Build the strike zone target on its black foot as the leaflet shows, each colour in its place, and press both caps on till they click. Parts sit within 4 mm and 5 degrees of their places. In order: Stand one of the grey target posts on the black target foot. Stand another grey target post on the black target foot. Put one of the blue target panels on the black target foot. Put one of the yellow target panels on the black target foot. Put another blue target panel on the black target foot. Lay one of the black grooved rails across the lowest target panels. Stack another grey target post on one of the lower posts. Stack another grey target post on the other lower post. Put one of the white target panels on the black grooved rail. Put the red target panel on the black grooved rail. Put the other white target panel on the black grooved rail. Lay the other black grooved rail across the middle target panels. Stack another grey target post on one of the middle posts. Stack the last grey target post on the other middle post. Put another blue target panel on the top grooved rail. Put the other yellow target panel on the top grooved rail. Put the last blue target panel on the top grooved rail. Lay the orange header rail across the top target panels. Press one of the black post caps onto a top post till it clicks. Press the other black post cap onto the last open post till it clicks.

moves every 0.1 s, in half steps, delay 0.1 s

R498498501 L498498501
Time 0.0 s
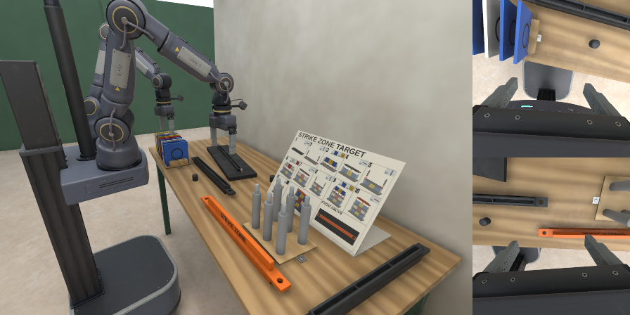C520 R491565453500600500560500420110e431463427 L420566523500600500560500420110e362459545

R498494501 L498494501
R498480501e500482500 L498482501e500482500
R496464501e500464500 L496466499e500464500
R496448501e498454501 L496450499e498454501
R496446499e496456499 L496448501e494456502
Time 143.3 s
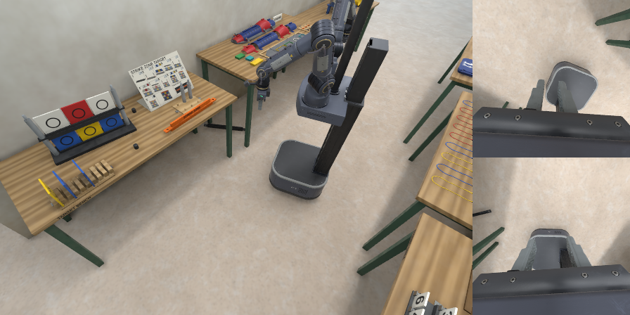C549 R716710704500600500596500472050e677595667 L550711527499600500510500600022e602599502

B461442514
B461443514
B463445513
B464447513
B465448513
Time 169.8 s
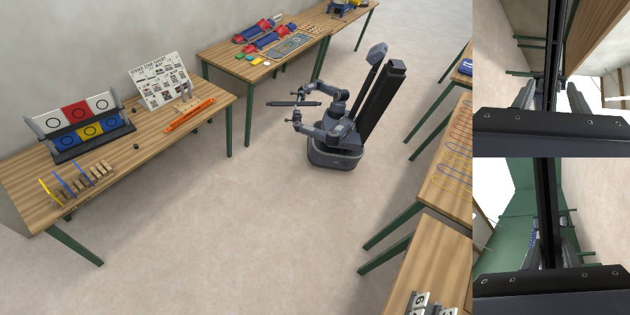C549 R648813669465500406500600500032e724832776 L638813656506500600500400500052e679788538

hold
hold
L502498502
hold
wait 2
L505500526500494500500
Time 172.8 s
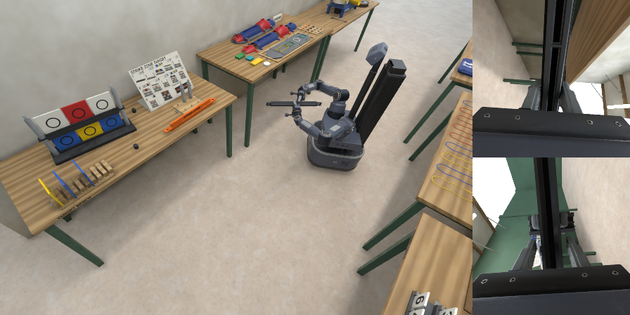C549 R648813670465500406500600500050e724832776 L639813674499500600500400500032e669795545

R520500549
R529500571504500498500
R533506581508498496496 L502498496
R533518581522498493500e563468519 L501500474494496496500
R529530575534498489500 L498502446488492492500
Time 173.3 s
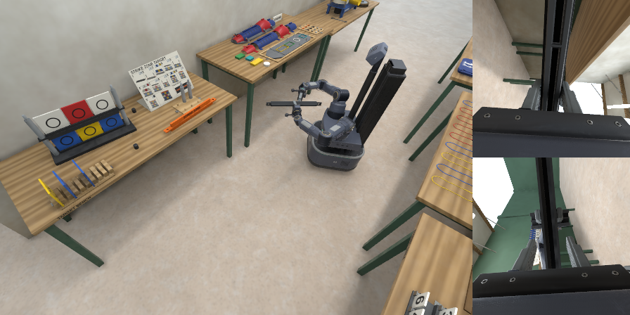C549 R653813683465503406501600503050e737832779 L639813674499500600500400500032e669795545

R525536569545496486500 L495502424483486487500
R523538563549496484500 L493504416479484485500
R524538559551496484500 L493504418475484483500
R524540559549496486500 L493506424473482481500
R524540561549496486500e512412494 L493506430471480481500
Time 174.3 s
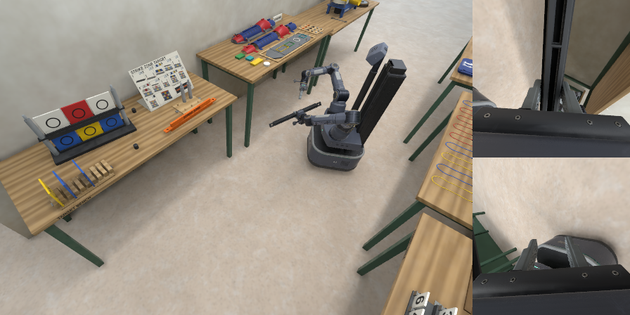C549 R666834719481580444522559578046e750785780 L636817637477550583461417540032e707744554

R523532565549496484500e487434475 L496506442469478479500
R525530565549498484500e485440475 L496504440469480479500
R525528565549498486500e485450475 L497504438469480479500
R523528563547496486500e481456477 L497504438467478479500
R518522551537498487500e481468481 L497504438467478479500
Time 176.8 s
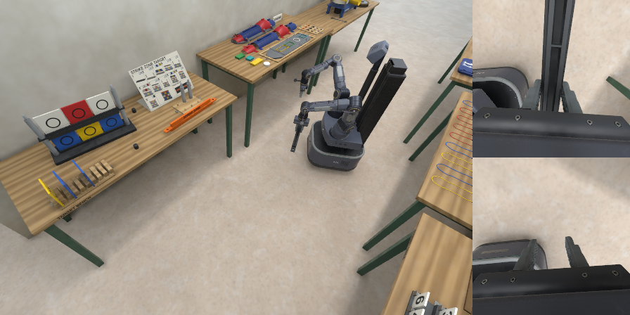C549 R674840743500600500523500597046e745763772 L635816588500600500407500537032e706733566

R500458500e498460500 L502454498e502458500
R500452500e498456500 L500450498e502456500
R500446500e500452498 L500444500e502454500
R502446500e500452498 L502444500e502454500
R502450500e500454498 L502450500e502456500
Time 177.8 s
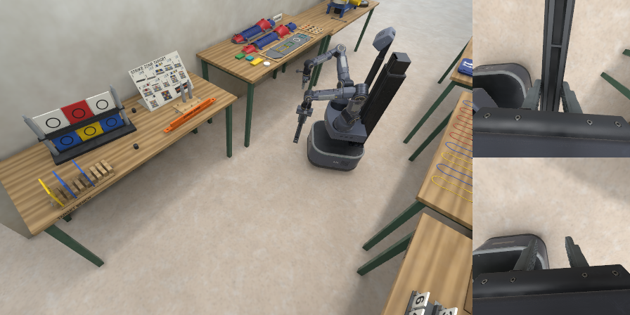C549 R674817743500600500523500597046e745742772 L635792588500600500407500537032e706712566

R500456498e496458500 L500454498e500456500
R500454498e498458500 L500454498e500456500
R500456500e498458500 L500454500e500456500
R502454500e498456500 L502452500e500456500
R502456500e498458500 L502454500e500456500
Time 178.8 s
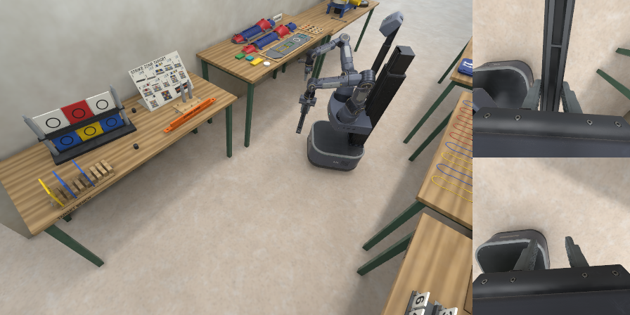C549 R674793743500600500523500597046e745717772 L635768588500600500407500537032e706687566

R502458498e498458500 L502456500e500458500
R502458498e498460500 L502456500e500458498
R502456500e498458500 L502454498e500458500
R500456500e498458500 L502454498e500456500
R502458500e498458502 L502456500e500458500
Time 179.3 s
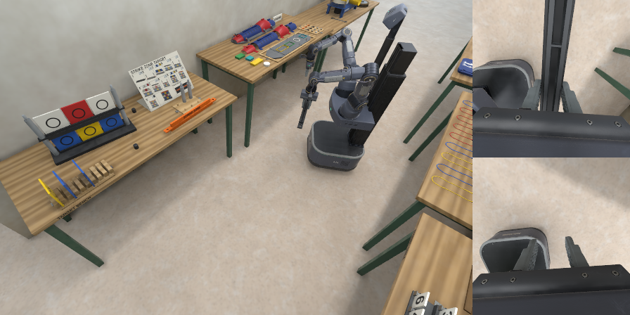C549 R674782743500600500523500597046e745706771 L635757588500600500407500537032e706676566

R502456500e498460500 L502456500e498458500
R502452500e498456500 L500452500e500458500
R502456500e498458500 L500454500e500458500
R502458498e496460500 L502456500e500458500
R502460498e496460502 L502458498e500458500
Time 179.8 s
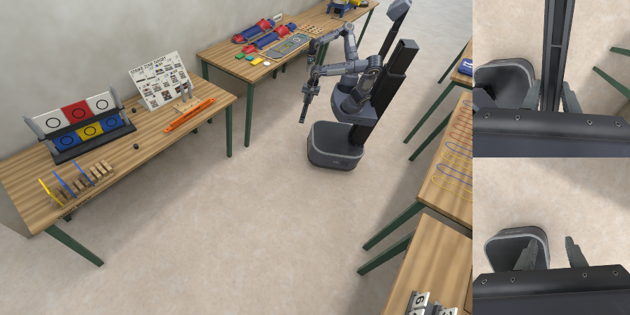C549 R674771743500600500523500597046e745695772 L635746588500600500407500537032e706665566

R500456500e498458500 L502454498e500458500
R500456500e498458500 L502454500e500458500
R502460500e498460500 L502458500e500460498
R502456500e498458500 L502454500e500458500
R502458500e498460500 L502456498e500460500
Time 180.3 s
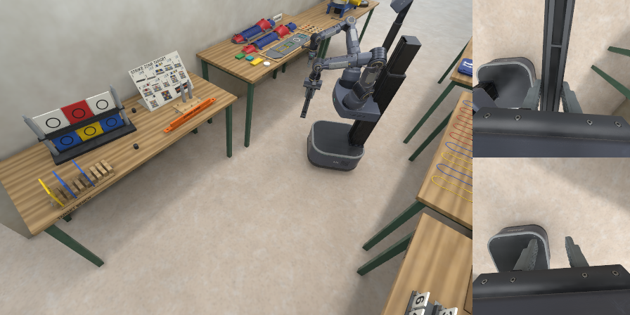C549 R674760743500600500523500597046e745683772 L635735588500600500407500537032e706653566

R502458498e498460500 L502456500e500460500
R502458498e498460500 L502458500e498460500
R502458500e498460502 L502456500e498458500
R502460500e496460502 L500458498e498458498
R502466500e494464504 L502466498e496458498
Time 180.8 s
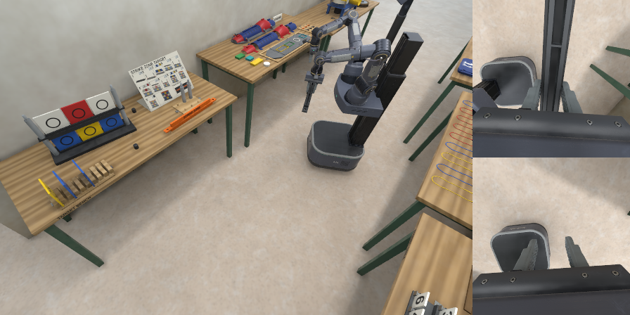C549 R674749743500600500523500597046e745673772 L635724588500600500407500537032e706642566

R500474500e494474504 L502474500e496468500
R500480500e496482502 L502478500e498480500
R502488498e498490500 L502486498e500492500
hold
hold
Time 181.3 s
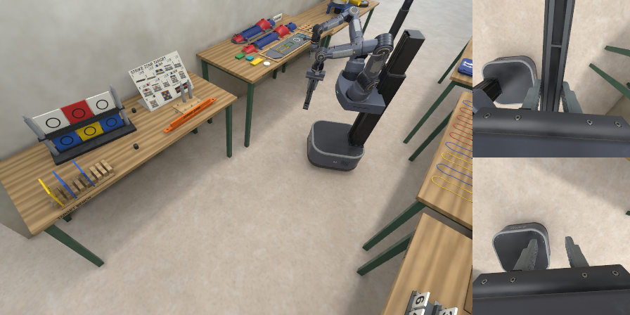C549 R674745743500600500523500597046e745668772 L635721588500600500407500537032e706637566

R502498500
R502494500 L502492500
R502484500e498486500 L502482500e500486500
R502472500e498472500 L502470500e500472500
R502458500e498460500 L502456500e500460500
R502452500e498456498 L502450500e502458500
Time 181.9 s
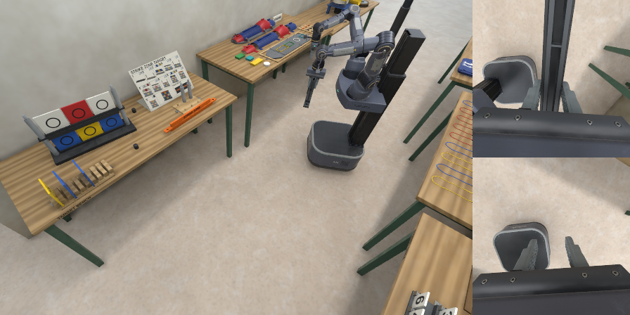C549 R674741743500600500523500597046e745665772 L635717588500600500407500537032e706635566

R502442500e500450496 L502440500e504454502
R502448498e498454498 L502448500e502456500
R502454498e498458500 L502452498e500456500
R502460500e496460502 L502458498e498458500
R502456500e498458500 L500454500e498456500
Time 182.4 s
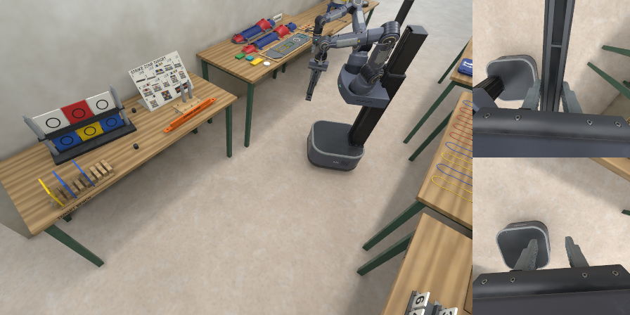C549 R674727743500600500523500597046e745651772 L635703588500600500407500537032e706621566

R502456500e498458500 L502454500e498458500
R502456498e498460500 L502456500e500458500
R502456500e496458500 L502456498e500458500
R502456500e498458500 L502454498e500458500
R502456500e498458500 L502454500e500458500
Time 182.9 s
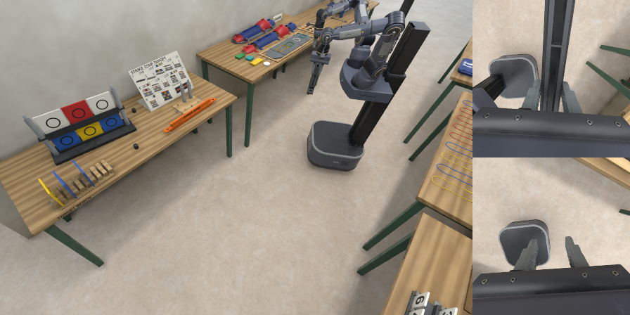C549 R674717743500600500523500597046e745642772 L635693588500600500407500537032e706612566

R502456498e498460500 L502454500e500458500
R502458498e496460502 L502456500e498458498
R502464500e496462504 L502462498e496458498
R502472500e494468504 L502472498e496464498
L502484500e496480500
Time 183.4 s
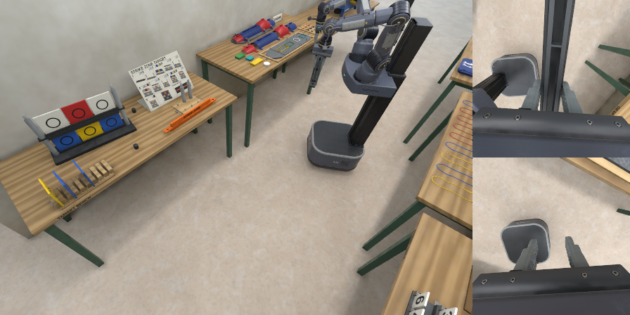C549 R674706743500600500523500597046e745629772 L634682588500600500407500537032e706599566

hold
hold
hold
L502494498
hold
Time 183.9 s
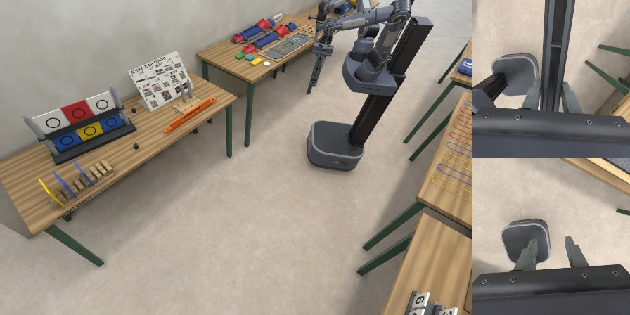C549 R674706743500600500523500597046e745629772 L634681588500600500407500537032e706598566

B501501500
B502503499
B505506498
R500496498 B507508498
B509511498
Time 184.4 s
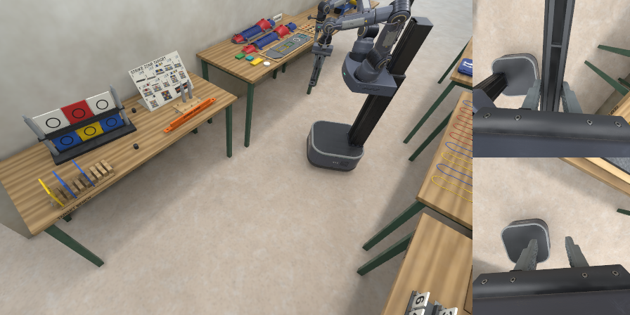C549 R673706743499600500524500597046e744629771 L633681587500600500407500537032e704598565

B511514497
R504498498 B514517495
B516520495
B518523494
B520525494
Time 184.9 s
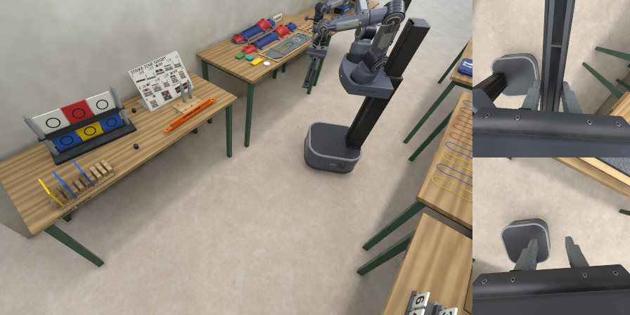C549 R665706737500600500525500597046e738629765 L623681582500600500408500538032e695598560

B522527493
B523529493
B525531492
B528534491
B531537490
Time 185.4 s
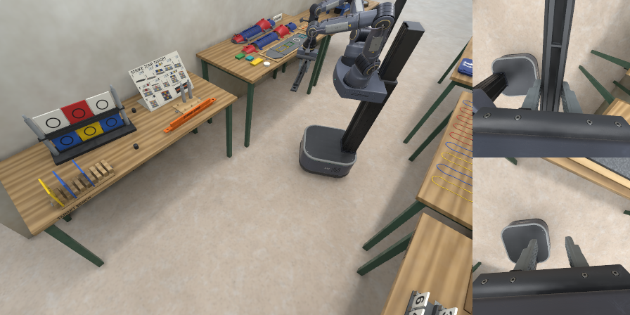C549 R653706727499600500528500596046e726629754 L607681574500600500409500541032e679598549

B532539490
B534542490
B535544489
B536545488
B537546488
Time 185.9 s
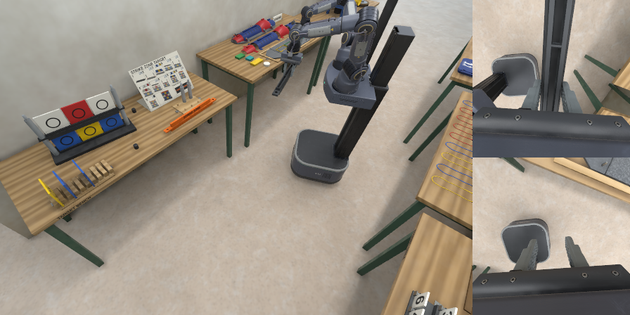C549 R632706712500600500532500595046e705629734 L579681561500600500411500545032e648598533

B540549488
B541550488
B542551487
B544553486
B545554486
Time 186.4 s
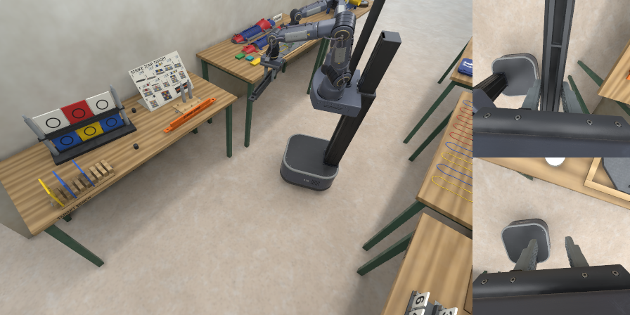C549 R611706698500600500536500593046e687629719 L552681549500600500412500548032e623598520

B545555486
B547558485
B548558485
B548558485
B548559485
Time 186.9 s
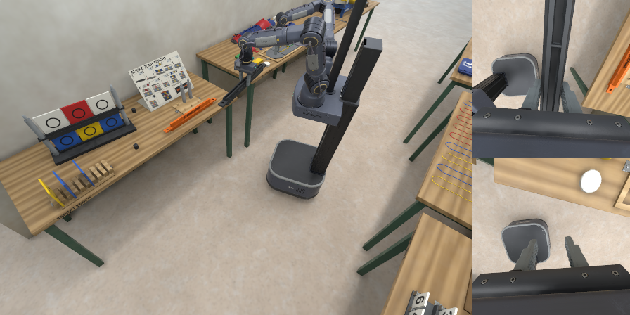C549 R583706682500600500540500591046e661629699 L516681537500600500415500553032e586598504

B550561484
B550561485
B550560485
B549560485
B551562484
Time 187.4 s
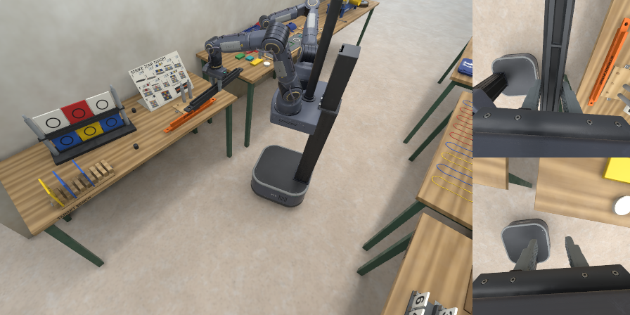C549 R550706665500600500546500589046e626629676 L474681524500600500419500558032e538598485

B550561484
B550560484
B549560485
B550561485
B550561484
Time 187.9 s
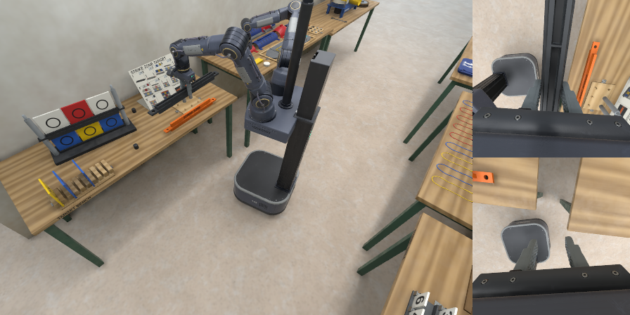C549 R519706652500600500551500586046e595629658 L435681515500600500422500563032e496598473

B549560484
B548559485
B548559485
B546556486
B547557486
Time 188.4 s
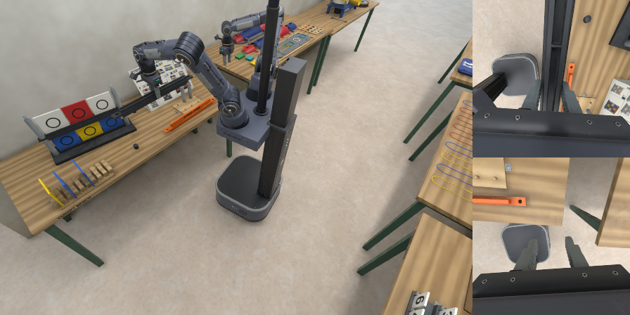C549 R491706641500600500555500583046e570629645 L400681509500600500425500567032e464598465

B545555486
B544554486
B543552486
B541549488
B539548488
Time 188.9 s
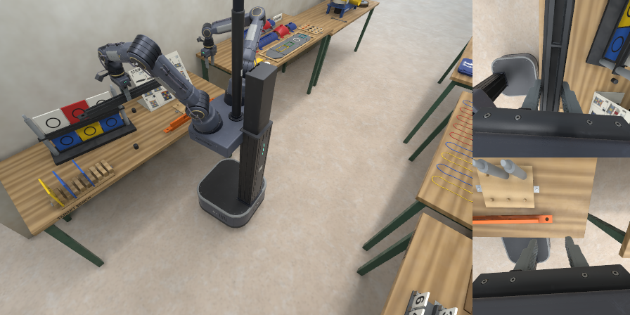C549 R462706632500600500560500580046e541629631 L364681505500600500429500570032e425598457

B538547488
B536545488
B535543489
B534541490
B532539490
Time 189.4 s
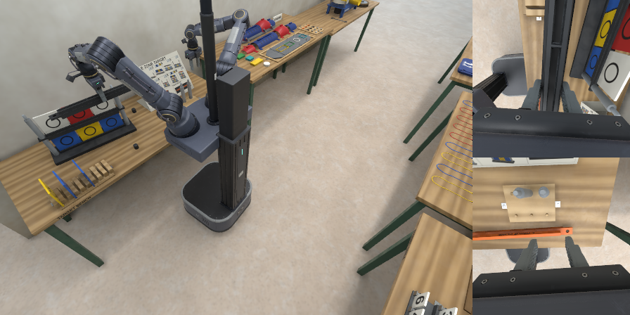C549 R435706625500600500563500578046e512629620 L332681502500600500432500573032e387598451

B531538490
B528535491
B527533492
B525530492
B523528493
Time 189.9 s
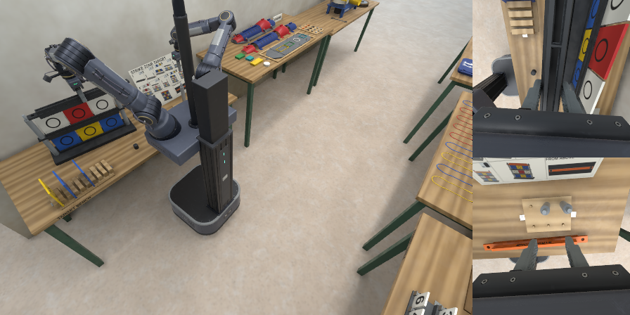C549 R416706621500600500566500575046e493629613 L309681501500600500435500576032e362598449

B520525494
B517522494
B516520495
B514518496
B512515496
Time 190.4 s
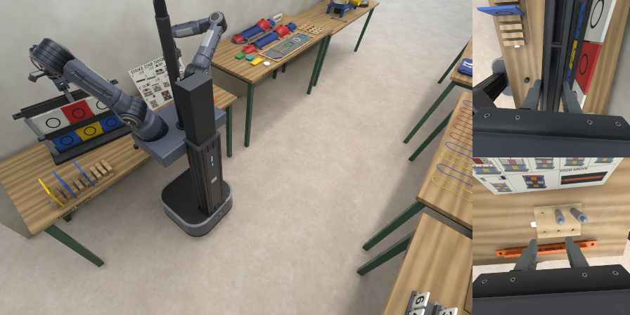C549 R404706618500600500567500574046e480629609 L295681501500600500436500577032e347598447

B510512496
B508509498
B505506499
B502503499
hold
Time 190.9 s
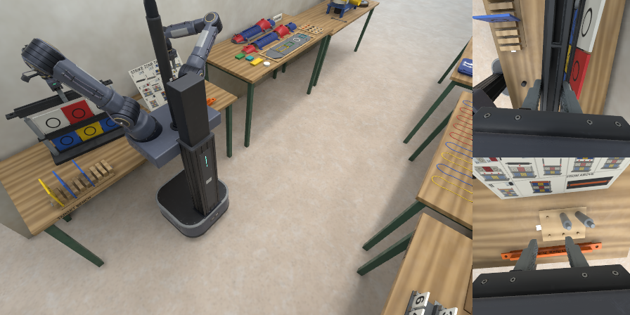C549 R400706617500600500568500574046e476629608 L290681501500600500437500577032e341598447

hold
hold
hold
hold
hold
L495502518
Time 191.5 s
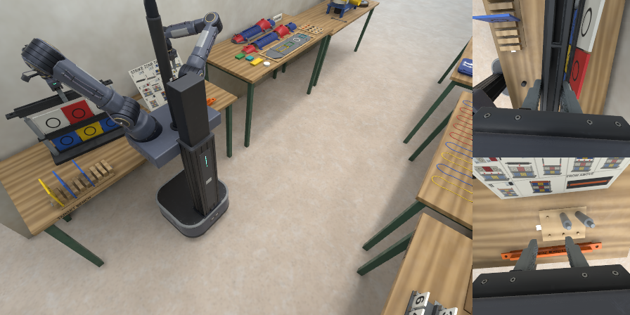C549 R400706617500600500568500574046e476629608 L290681501500600500437500577032e341598447

L490510540500502500500
L484526557
L484540559502502500500
L488546540502502500500
L497538514
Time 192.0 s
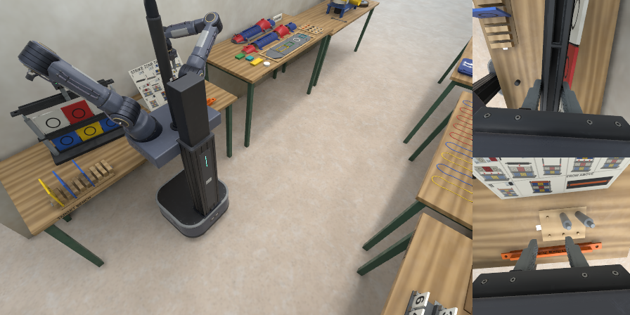C549 R400706618500600500568500574046e476629608 L286688513501600500438500578032e330604454

L502522502
hold
hold
hold
L490500512
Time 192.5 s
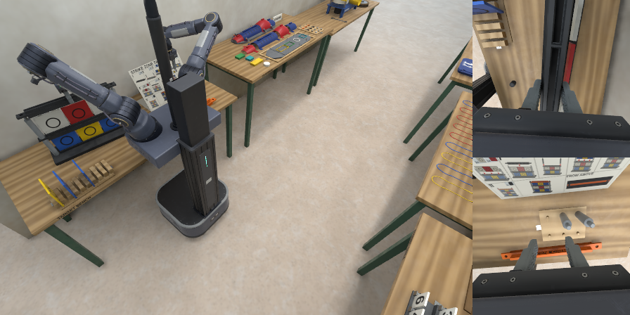C549 R400706617500600500568500574046e476629608 L286693514500600500438500578032e329605455

L477502525
L473506531
L477506527
L489502516
hold
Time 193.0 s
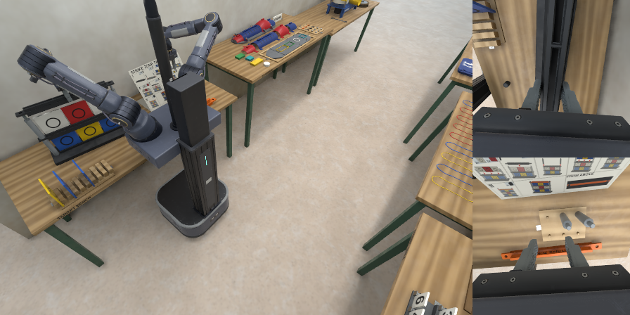C549 R400706618500600500568500574046e476629608 L280694521501600500438500579032e323609460

hold
hold
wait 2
L502500500
L502504500
L502508498
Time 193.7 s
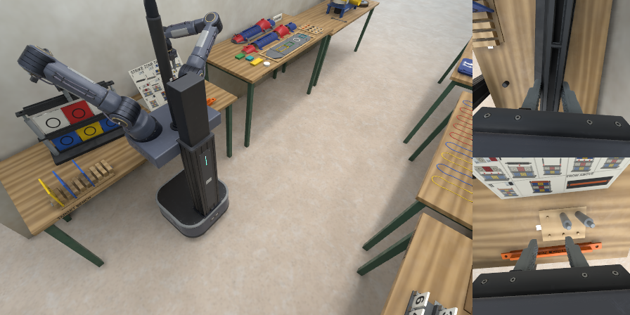C549 R400706617500600500568500574046e476629608 L280695521500600500438500578032e323609460

L500510498
L500510498
L500508498
L502508498
L502508498
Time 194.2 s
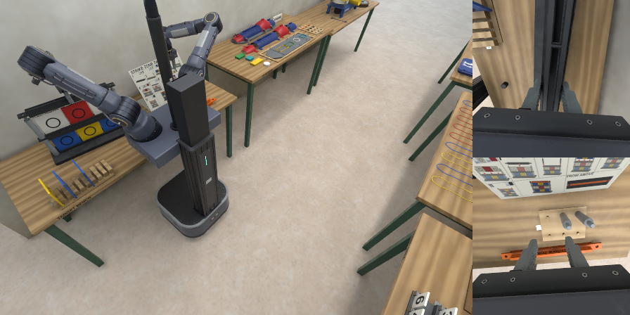C549 R400706617500600500568500574046e476629608 L280698521500600500438500579032e322610460

L502510498e492508498
L502508498
L502508498
L502508498
L500508498
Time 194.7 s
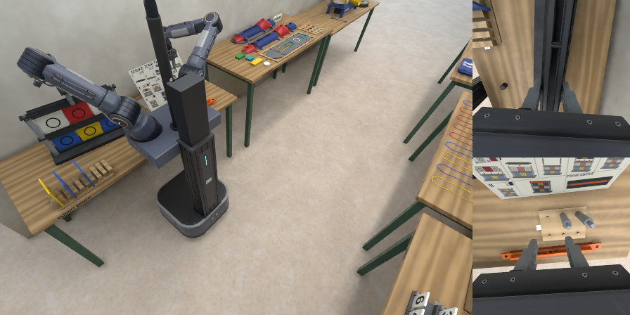C549 R400706617500600500568500574046e476629608 L280701521500600500438500579032e321611460

L500508498
L502508498
L502510498
L500508500
L500506500
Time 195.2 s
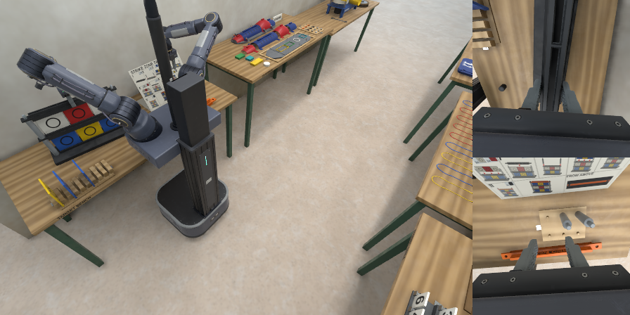C549 R400706617500600500568500574046e476629608 L280704521500600500438500579032e319612461

hold
L500498498
hold
hold
L502498498
hold
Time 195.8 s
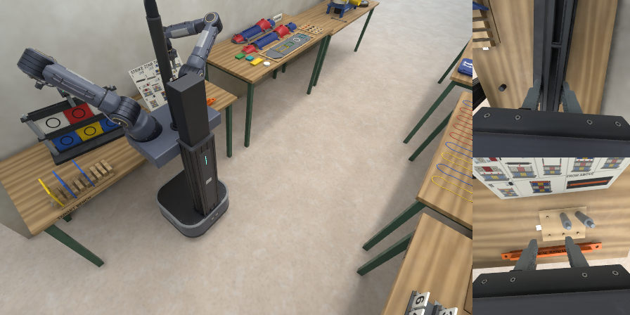C549 R400706617500600500568500574046e476629608 L280704521500600500438500579032e319612461

hold
Re496492496
Re485464483
Re475442469
Re468434463
Re466442463
